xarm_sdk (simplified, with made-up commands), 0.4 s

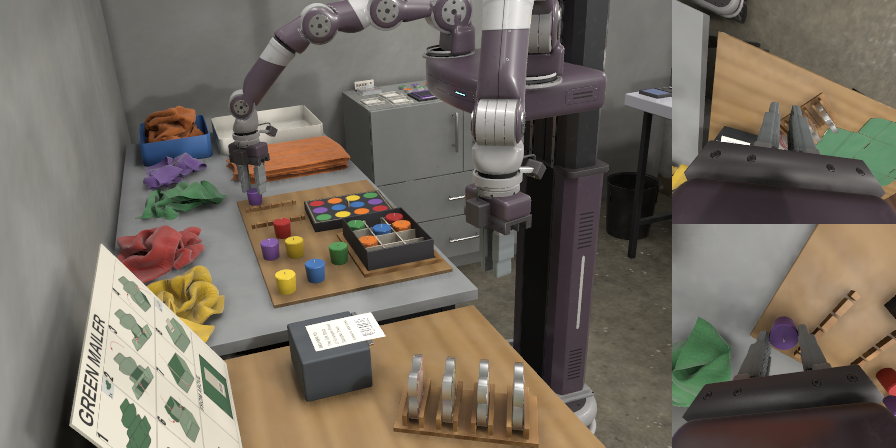R 584 -271 53, 0 1 -100, -71 71 0, 40. L 314 543 159, 0 1 -100, -20 98 1, 16. Base. Camera 746 1337 634, -21 -89 -40, -96 26 -8
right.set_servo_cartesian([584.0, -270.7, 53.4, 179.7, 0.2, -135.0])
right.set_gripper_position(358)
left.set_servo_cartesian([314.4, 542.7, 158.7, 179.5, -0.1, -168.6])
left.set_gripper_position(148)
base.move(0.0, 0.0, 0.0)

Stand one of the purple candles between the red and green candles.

right.set_servo_cartesian([583.5, -270.0, 68.6, 179.8, 0.1, -135.0])
right.set_gripper_position(268)
left.set_servo_cartesian([314.5, 542.5, 158.7, 179.6, -0.1, -168.6])
